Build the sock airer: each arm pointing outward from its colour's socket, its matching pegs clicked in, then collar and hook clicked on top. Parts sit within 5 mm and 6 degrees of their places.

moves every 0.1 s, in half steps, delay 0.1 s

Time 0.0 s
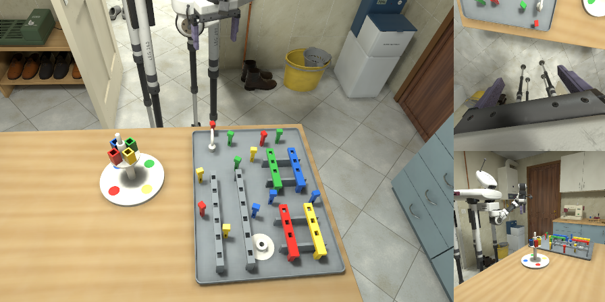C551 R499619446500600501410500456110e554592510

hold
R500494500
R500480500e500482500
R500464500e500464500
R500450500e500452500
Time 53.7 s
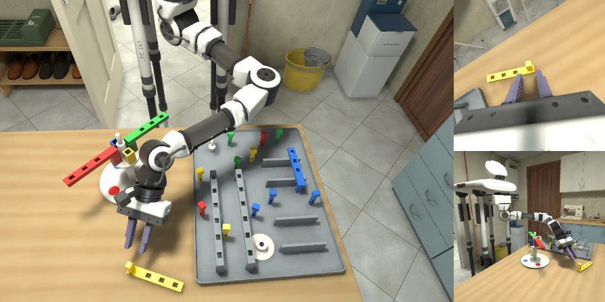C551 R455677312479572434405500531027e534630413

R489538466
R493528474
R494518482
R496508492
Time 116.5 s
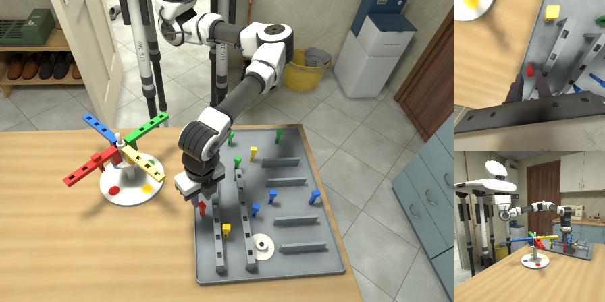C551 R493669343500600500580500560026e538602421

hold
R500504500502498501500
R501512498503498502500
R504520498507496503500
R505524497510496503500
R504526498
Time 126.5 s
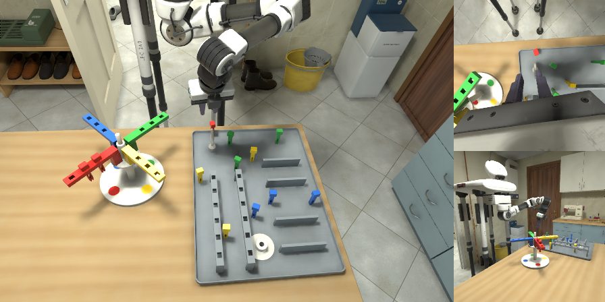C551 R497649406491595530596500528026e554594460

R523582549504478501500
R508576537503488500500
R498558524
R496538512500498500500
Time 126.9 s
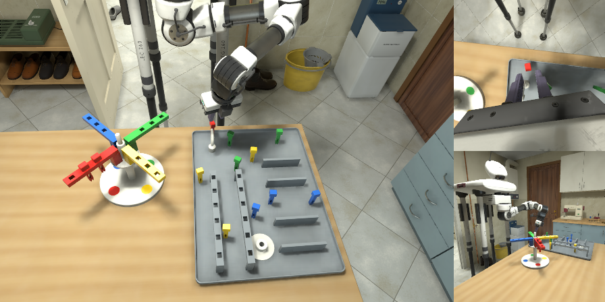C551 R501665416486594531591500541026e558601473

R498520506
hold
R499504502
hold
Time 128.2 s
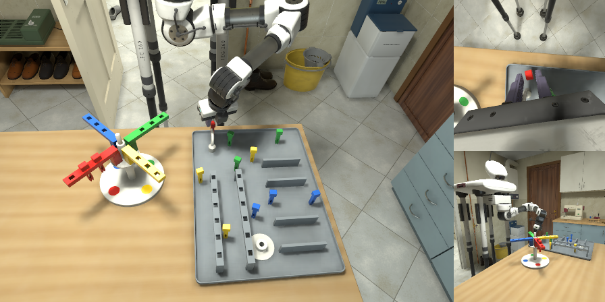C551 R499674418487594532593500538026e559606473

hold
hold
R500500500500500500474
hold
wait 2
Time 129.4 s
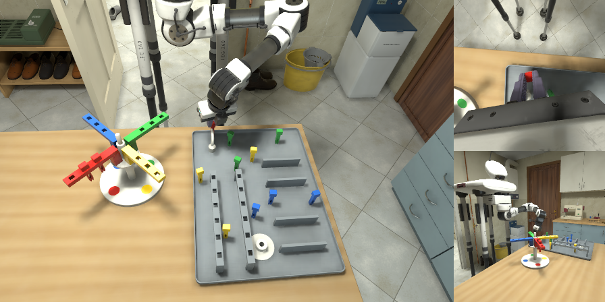C551 R498675419487594532593500538014e559607473

R498448499500502500500
R497424498500506500500e494470501
R492404494500510500500
R486394489502516501500
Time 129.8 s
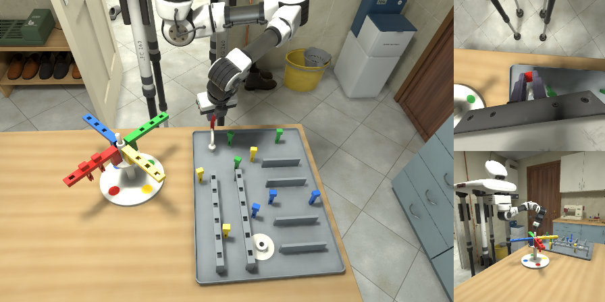C551 R498665418487594532593500536014e558602473

R478392480503522500500
R468396472503526500500
R458404463502528501500
R448412456502530501500
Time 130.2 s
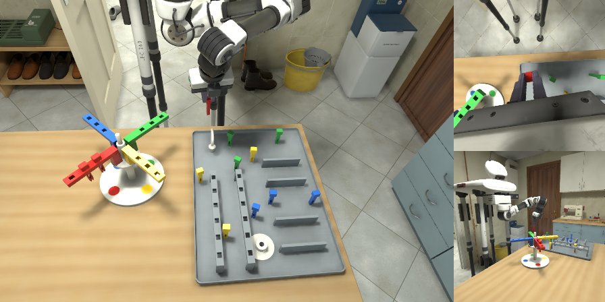C551 R494643414492594534597500523014e554592466

R438424446502530501500
R432434438501528498500
R426448433501528498500
R423460430500528500500
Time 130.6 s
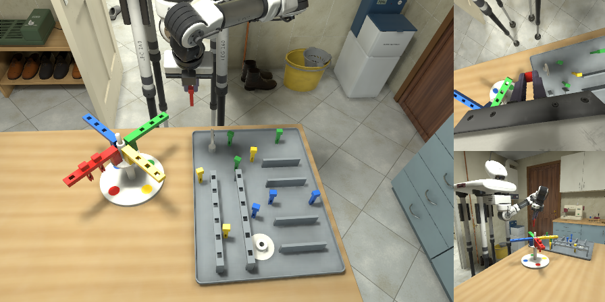C551 R482627404499594535600500503014e546583447

R419472428502528501500
R418478427500528500500
R416486425500528500500
R416492425499528502500
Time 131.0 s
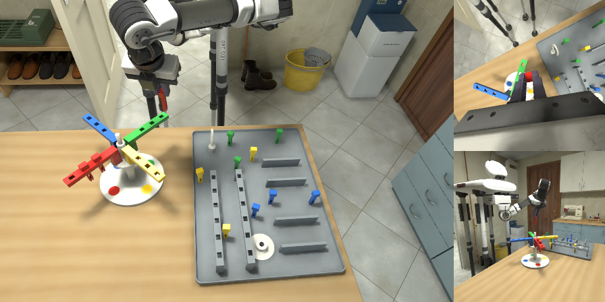C551 R466620389507593536598500482014e531578425

R418494424500528500500
R418496424500528500500
R418496424500528500500e392496439
R418498424500528500500e384480456
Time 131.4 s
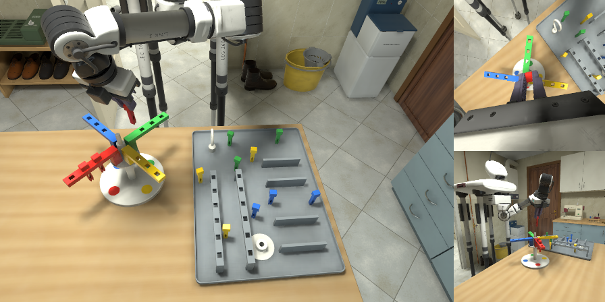C551 R448618373514593535593500463014e511579408

R418498424498528499500e377474468
R417504421497528500500e369480475
R419516422499526502500e369496478
R422530428500522500500e374514478
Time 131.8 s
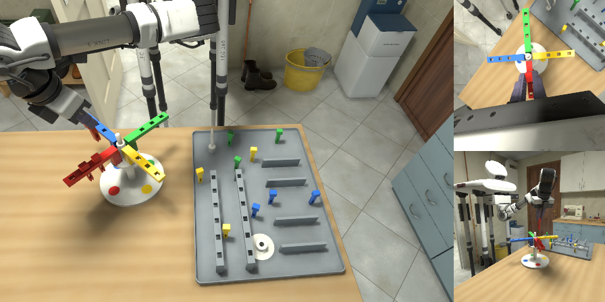C551 R431618358521593532584500445014e485576400

R440550444498514499500e407530479
R460564460497508500500e445538479
R483558476e480530487
R495538491
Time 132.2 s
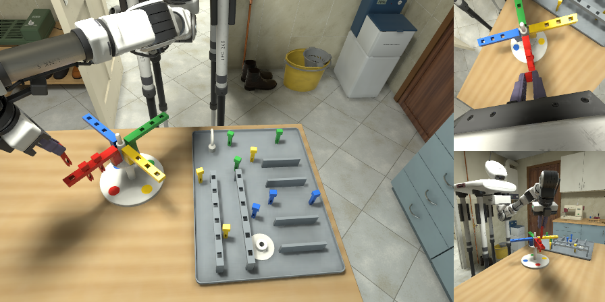C551 R418626346524593529577500436014e465581395

R500520500
R502510501
hold
hold
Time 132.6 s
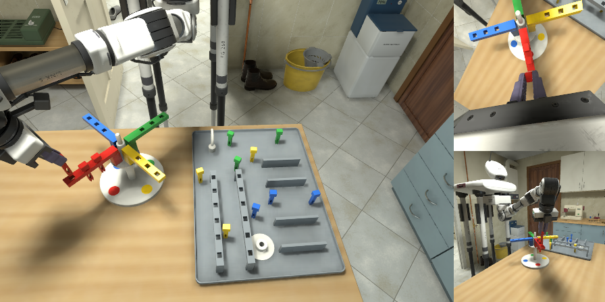C551 R417632345524593528577500436014e465583395

hold
R500500500
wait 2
R500504500500502500500
R500510497499502502500
R501518498
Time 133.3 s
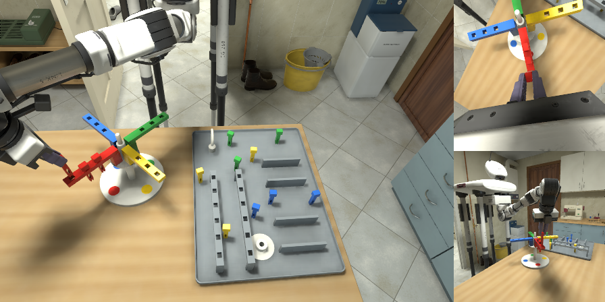C551 R417632345524593528576500435014e465583394

R500520500
R500514500
hold
hold
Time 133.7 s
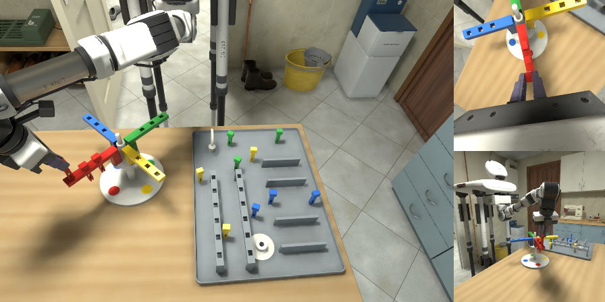C551 R417636345523593528576500435014e466584394

hold
R502520501
R502540501
R502552501
R500552500
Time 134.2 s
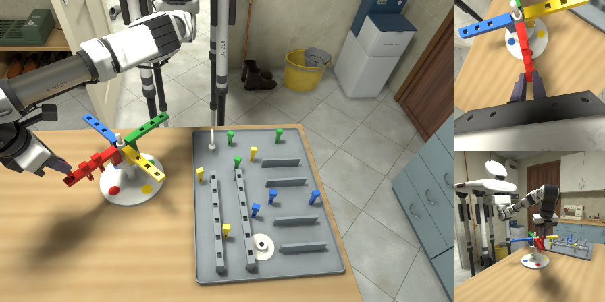C551 R418640345523593527576500435014e468585393

R500550500
R500544500
R500528500
hold
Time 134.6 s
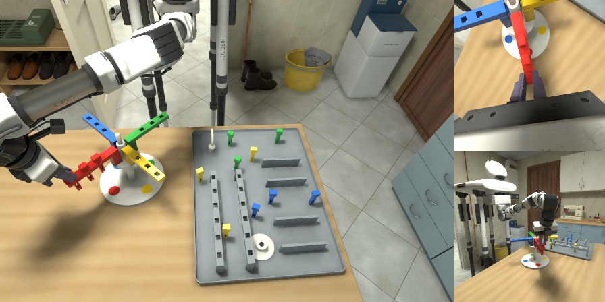C551 R418648345524593528576500435014e468589392

hold
R501510498
R501504498499500502512
R501502498
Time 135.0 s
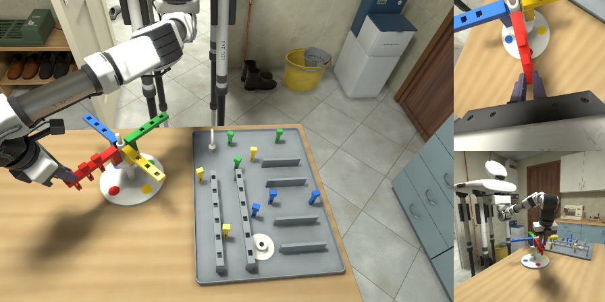C551 R418648345524593528576500435014e468589392

R500504500
hold
hold
hold
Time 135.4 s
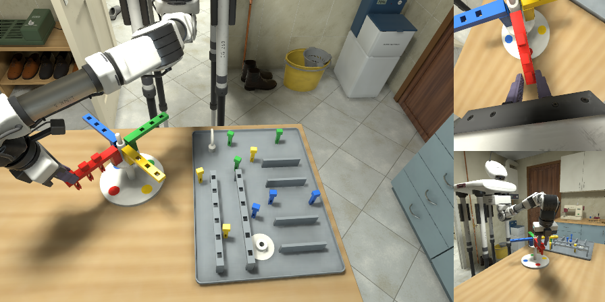C551 R418648345523593528576500435026e469589392

hold
hold
hold
R498488496
R496474492
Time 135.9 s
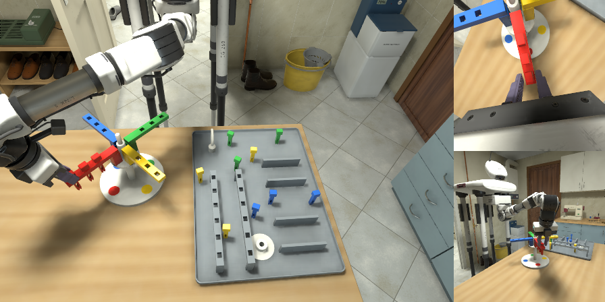C551 R418648345523593527576500435026e469589392

R500454487
R514444483500504500500
R550452486499512502500
R586468489495520503500
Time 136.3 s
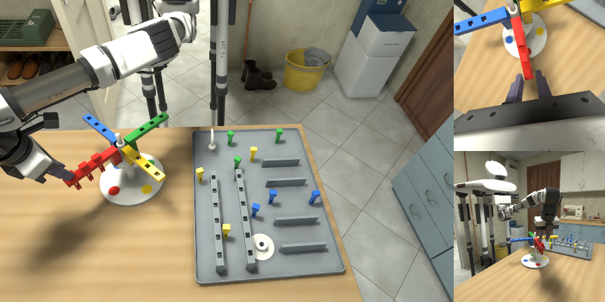C551 R418640343523593527576500434026e466587393

R607488494493528505500
R611500496494534508500
R609512498494536508500
R609512498494536508500e610498532
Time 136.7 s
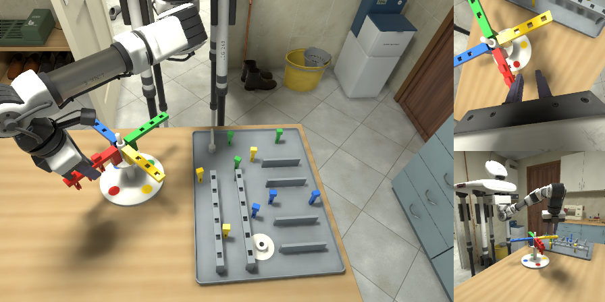C551 R438636341524595519562500422026e484581397

R610512501495538509500e609510533
R610512501495538509500e609526536
R607514501495536509500e601526540
R607514501497536510500
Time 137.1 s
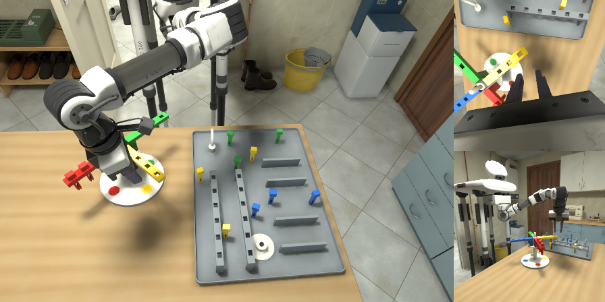C551 R461639341522597509539500408026e507582404

R607512501498536509500
R608512502498536509500
R607512501498538509500
R608514502500538510500
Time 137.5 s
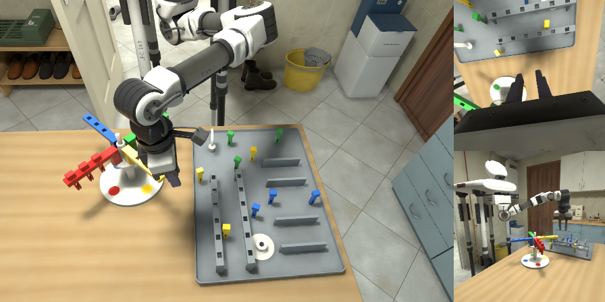C551 R483642341516599502514500401026e525586414

R607516504500538510500
R606520502500536510500
R603526503503536510500
R600536503504536508500
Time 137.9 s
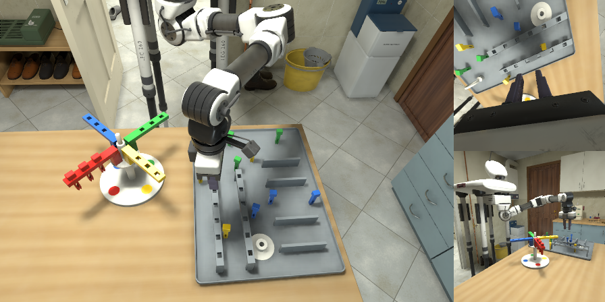C551 R505645342509600498487499401026e538592425

R594552504504536508500
R587566503502532507500
R564576503501524506500
R540580501502516504500
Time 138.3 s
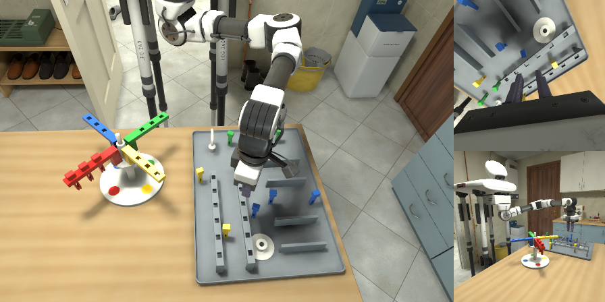C551 R524655343502600499463500407026e545601431

R520564501
R507542501
R500520500
R498510499
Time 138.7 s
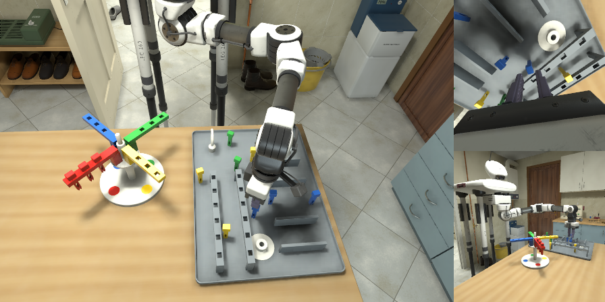C551 R530667343500600500456500410026e547608432

hold
R500502500
hold
hold
R500504500500496500500
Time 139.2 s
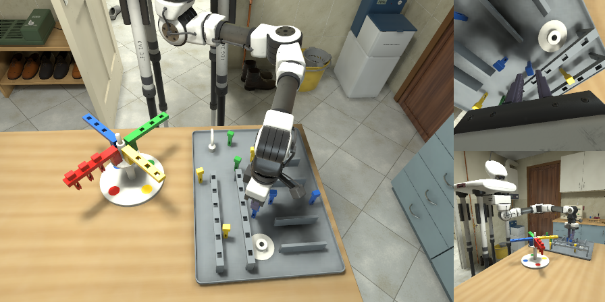C551 R530670343500600500456500410026e547609431

R500510500500492500500
R501518498500486500500
R501522498500482500500
R501526498500486500500
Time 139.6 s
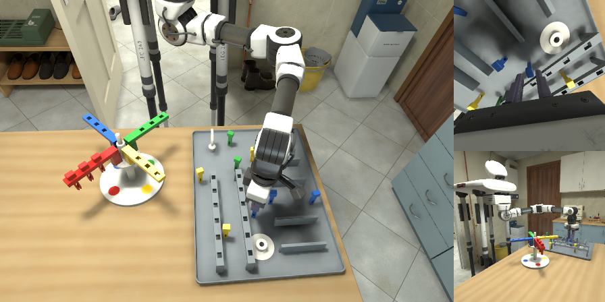C551 R530672343500600500463500407026e547610431

R501526498
R500518500
hold
hold
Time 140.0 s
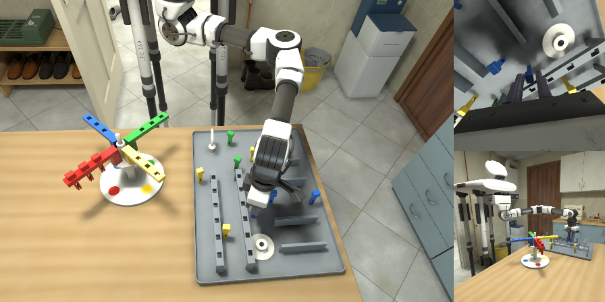C551 R530676343500600500467500406026e547612431

R500498500500500500474
hold
hold
hold
hold
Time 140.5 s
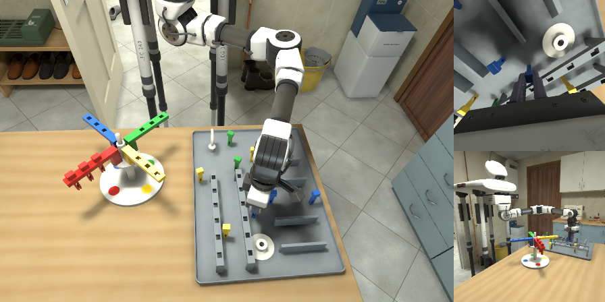C551 R530676343500600500467500406014e547612431

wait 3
R500488500
R500472500
R496444502
R489422504500502500500
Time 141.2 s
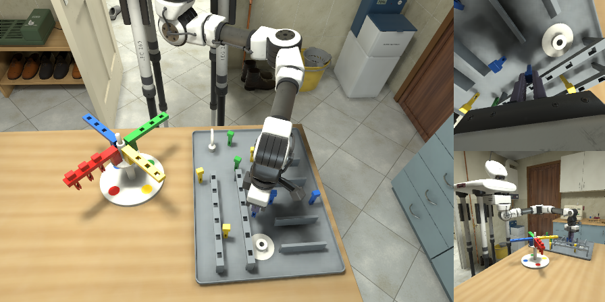C551 R530674343500600500467500406014e547610431

R477404510500504500500
R462398516500506500500
R444402522500508500500
R432412528500510500500
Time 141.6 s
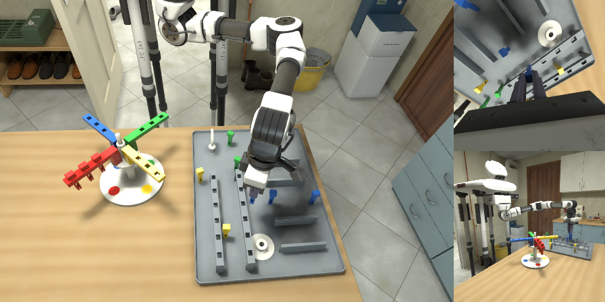C551 R526655344500600500465500406014e546601432

R421424532501512498500
R413434535501510498500
R404444536500510500500
R400452538500510500500
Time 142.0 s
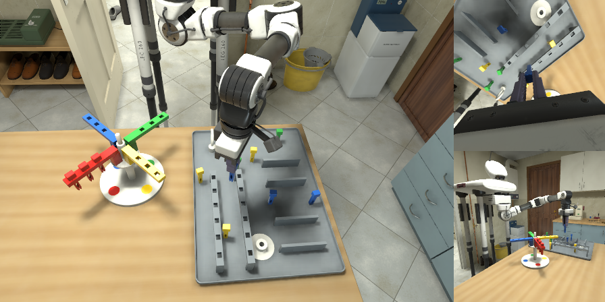C551 R510639351501600500458500409014e544592434

R398460541500510500500
R395466542502510501500
R395472542502510501500
R395476542500512500500
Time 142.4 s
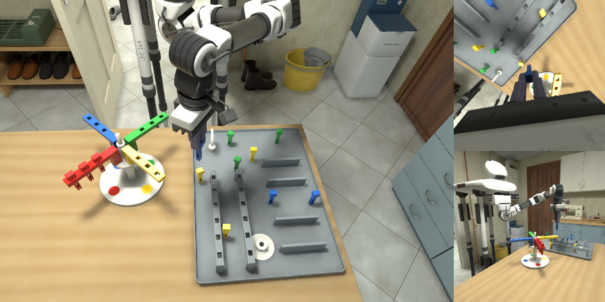C551 R489630359502600499452500412014e540585432

R395478542500512500500e471488469
R394478540500510500500e468502457
R394478540502510501500e462498454
R392478542500510500500
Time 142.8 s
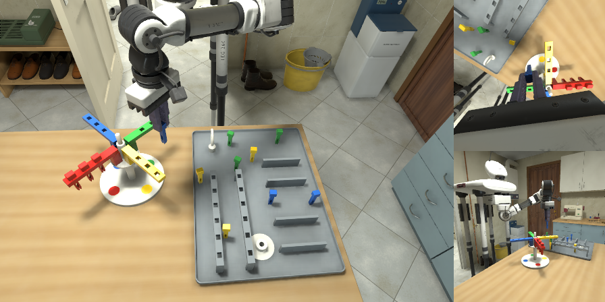C551 R467625367502600499445500416014e534583426

R394480543500510500500e449492452
R394484543500510500500e444504442
R394496540502510501500e438500446
R396508540500508500500e435490456
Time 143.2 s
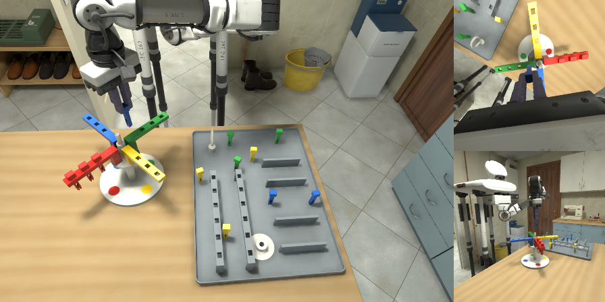C551 R445621376502600499439501421014e523581416

R417532533500506500500
R441552522e466526463
R471552510e486546466
R490538503e497540478
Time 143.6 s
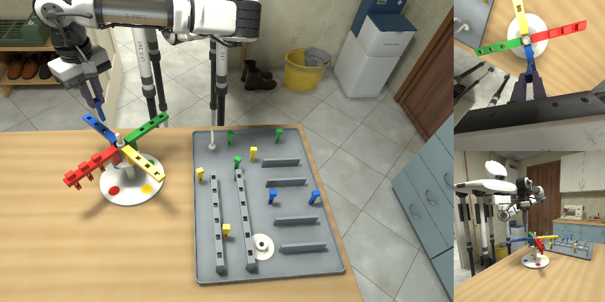C551 R429625383503600499436501423014e512582407

R500520500
R500510500
hold
hold
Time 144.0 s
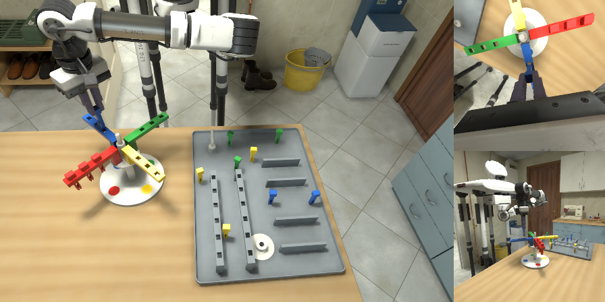C551 R426632384502600499436501423014e512587404

hold
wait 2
R500506500
R499514502
R500520503
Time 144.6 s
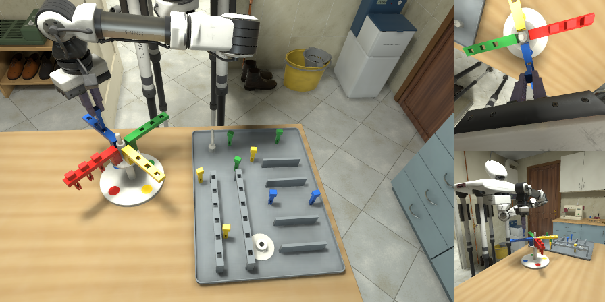C551 R426632384502600499436501423014e512587404

R502520501
R501514498
hold
hold
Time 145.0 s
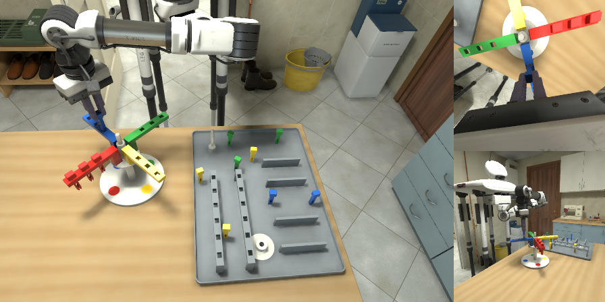C551 R426636384502600499436501423014e513589404

hold
R500520500
R500540500
R500552500
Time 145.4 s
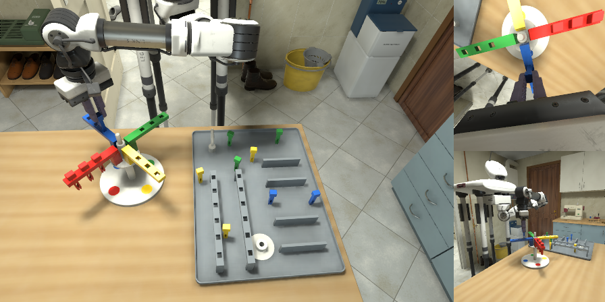C551 R426639384502600499436501424014e513589403

R501552498
R501548498
R501542498
R500526500
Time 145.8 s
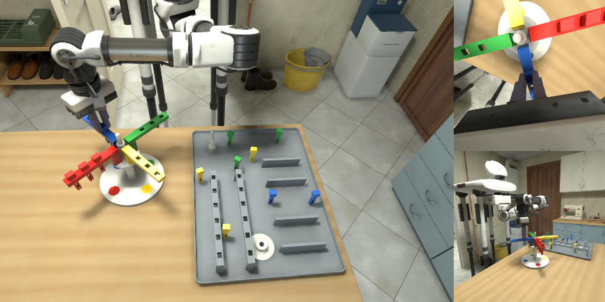C551 R426648384502600499436501423014e514594402

hold
hold
R500510500
R500502500502500501512
hold
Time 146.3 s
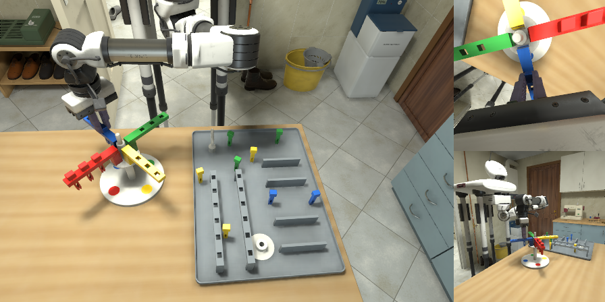C551 R426648384503600498436501423014e513594402

R500500500
hold
R500500500
hold
